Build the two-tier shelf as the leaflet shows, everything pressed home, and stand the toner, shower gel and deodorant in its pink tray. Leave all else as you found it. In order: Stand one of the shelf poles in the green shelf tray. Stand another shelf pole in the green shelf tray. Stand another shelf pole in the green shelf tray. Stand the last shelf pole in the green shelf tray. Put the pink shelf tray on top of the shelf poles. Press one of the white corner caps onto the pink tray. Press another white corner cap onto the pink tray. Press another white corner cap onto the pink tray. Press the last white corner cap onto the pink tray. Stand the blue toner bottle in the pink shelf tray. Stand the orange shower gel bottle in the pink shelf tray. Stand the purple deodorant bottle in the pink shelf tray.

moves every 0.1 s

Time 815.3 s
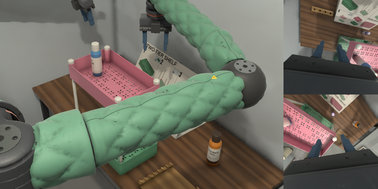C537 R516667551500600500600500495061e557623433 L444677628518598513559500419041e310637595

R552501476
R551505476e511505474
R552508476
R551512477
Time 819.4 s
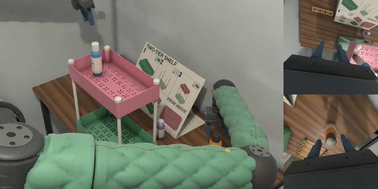C537 R575750525500600500600500495061e564663402 L444677628518598513559500419041e310637594

R500504499
R500504499
R500504498
R500504499
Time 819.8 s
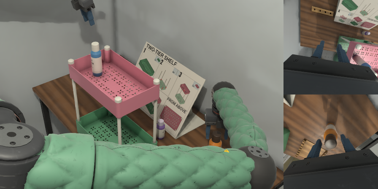C537 R575753525500600500600500494061e563664403 L444677628518598513559500419041e310637594

R499503499
R499501499
hold
R500499499500499500460
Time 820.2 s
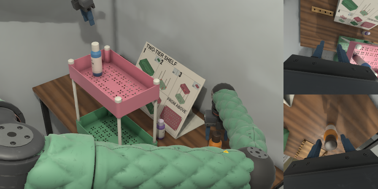C537 R575754525500600500600500495061e563665403 L444677628518598513559500419041e310636594

R500499499500499500460
R500499498500500500460
R500498498500500500460
R500498499500500500490
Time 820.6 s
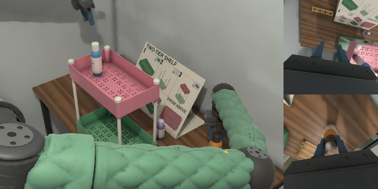C537 R575754525500600500600500495034e563665403 L444677628518598513559500419041e310637594

R499498499500500500490
R499498499501500500490
hold
hold
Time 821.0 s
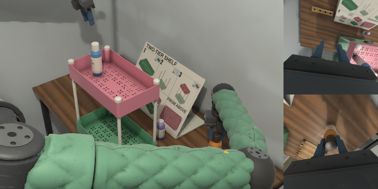C537 R575754525500600500600500495034e563665403 L444677628518598513559500419041e310637594

hold
hold
R500484498e500494508
R500469498e503485505
R501453499
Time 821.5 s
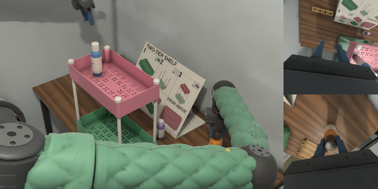C537 R575749525500600500600500495034e564661402 L444677628518598513559500419041e310636594

R500444498
R499440499
R499439499e504475505
R500441499e503476506
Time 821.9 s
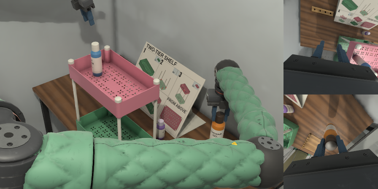C537 R575726525500600500600500495034e567651399 L444677628518598513559500419041e310636594

R501440499e503474506
R500441498
R499439499
R498441499
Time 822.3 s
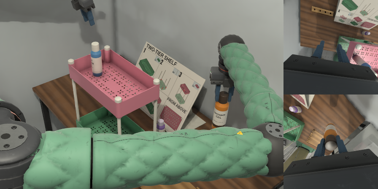C537 R575702525500600500600500495034e569640397 L444677628518598513559500419041e310637594

R496442500e500475510
R492442501e499474512 Le508502503
R487441503e498476515
R480444504e497479517
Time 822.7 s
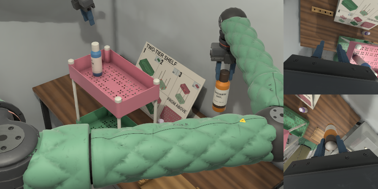C537 R572679526500600500600500495034e569629398 L444677628518598513559500419041e310636594

R474449505e496479520
R467453508
R461460510
R454464512
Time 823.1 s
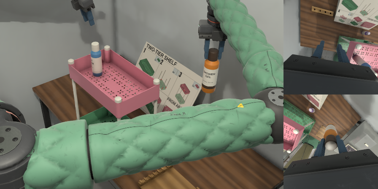C537 R559660530500600500600500495034e568620403 L444677628518598513559500419041e310637594

R451472513
R448479513e491490532
R447484513e490491533
R447489514e489496535
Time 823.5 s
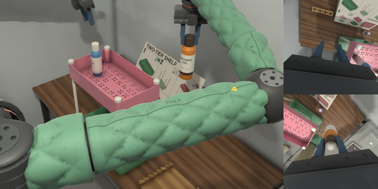C537 R538651536500600500600500495034e565615413 L444677628518598513559500419041e310636594

R445494514e488499536
R445496515e487500536
R445496514e485499538
R445497514e484500538
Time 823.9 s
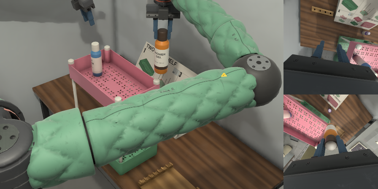C537 R516650543500600500600500495034e560614425 L444677628518598513559500419041e310636594

R444497514e482501540
R445498514e481500539
R445498514e479500540
R445499514e478500539
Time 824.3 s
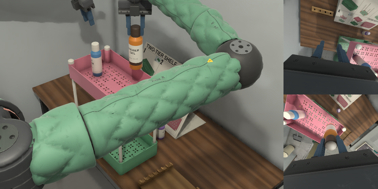C537 R492650550500600500600500495034e553612439 L444677628518598513559500419041e310636594

R448503513
R456514511
R468526507
R483537502
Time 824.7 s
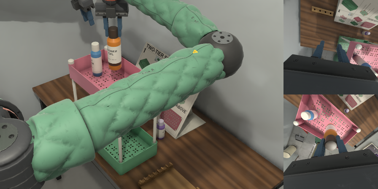C537 R474656555500600500600500495034e546615451 L444677628518598513559500419041e311636595

R494541499e495525510
R500537498e498522505
R500528498
R499515498
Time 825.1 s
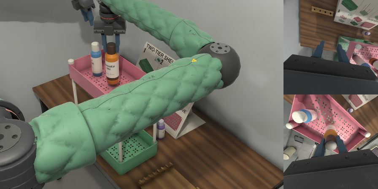C537 R473672555500600501600500495034e546623452 L444677628518598513559500419041e311636595

hold
hold
hold
hold
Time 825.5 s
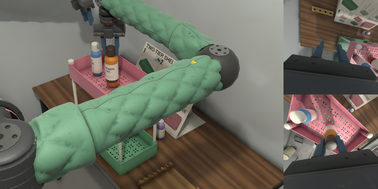C537 R472674555500600500600500495034e546624452 L444677628518598513559500419041e310636595

hold
R501497498
R501497498
hold
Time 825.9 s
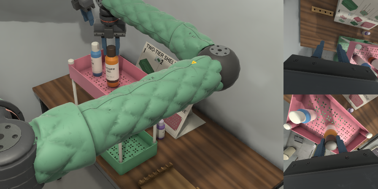C537 R473674555500600500600500495034e547624452 L444677628518598513559500419041e311636595

hold
hold
R500500498
R500502498
R500503498
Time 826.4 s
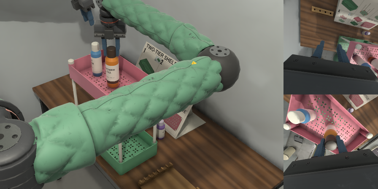C537 R473675555500600500600500495034e547624452 L444677628518598513559500419041e311636595

R500503498
R500503498
R499503499
R499503499
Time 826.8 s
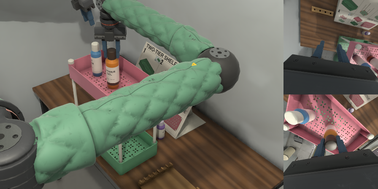C537 R473677555500600500600500495034e547626452 L444677628518598513559500419041e311636595

R500498498
hold
hold
hold
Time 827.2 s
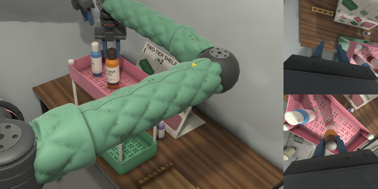C537 R473677555500600500600500495034e547626452 L444677628518598513559500419041e311636595

hold
hold
R499498498500500500526
hold
hold
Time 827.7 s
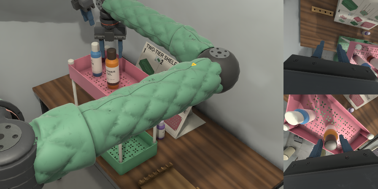C537 R473677555500600500600500495060e547626452 L444677628518598513559500419041e311636595

R499499499
hold
R500488498
R501474498500500500493
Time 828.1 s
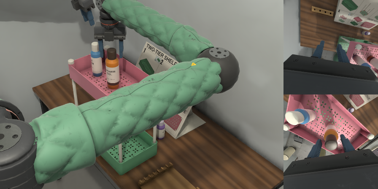C537 R473676555500600500600500495060e546625452 L444677628518598513559500419041e311636595

R509464499501497501500
R522464500503493501500
R539473500504488503500
R550487501505485504500e515507477
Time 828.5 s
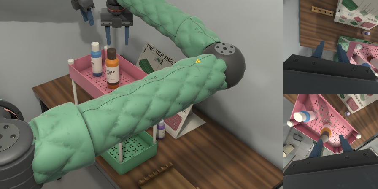C537 R481663556498600503600502505053e550621447 L444677628518598513559500419041e311636595

R557497502506483504500e515513476
R558499503507483504500e513513478
R556500502507482504500
R556498502507482504500
